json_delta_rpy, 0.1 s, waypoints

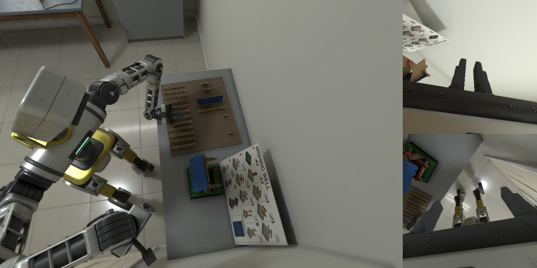R 450 -143 449, 0 0 -100, -9 -100 0, 110. L 302 403 139, 92 23 32, -38 71 59, 16. Base. Camera 584 -62 1123, -13 38 -92, 91 42 4

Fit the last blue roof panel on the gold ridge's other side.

{"right": {"position": {"x": -0.5, "y": -0.1, "z": 0.4}, "rotation": {"roll": -0.2, "pitch": 0.3, "yaw": 0.0}}, "left": {"position": {"x": -26.1, "y": 34.3, "z": -18.2}, "rotation": {"roll": -16.5, "pitch": 4.2, "yaw": 5.9}}, "base": {"forward": -0.2, "left": 0.1, "turn_left": 0.0}}
